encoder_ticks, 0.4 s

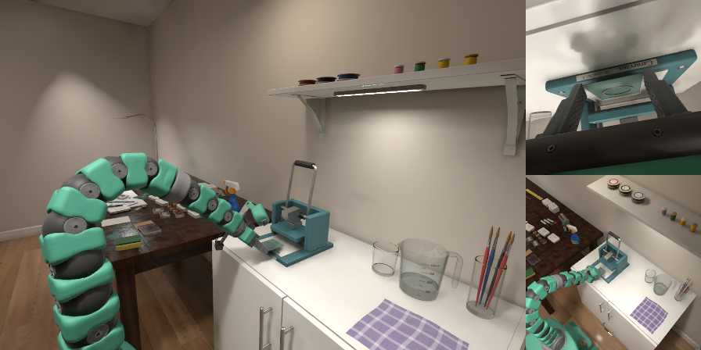R joints -13 0 -8 31 13 4 8, 551 98 47, 70 0 -72, 0 100 0, 70. Torso joints 21. Camera 26 -599 498, 60 77 -21, 79 -61 2
1896,2044,1954,2406,2198,2097,2139,70,21

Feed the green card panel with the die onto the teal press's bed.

1922,2062,1958,2388,2191,2101,2134,68,21
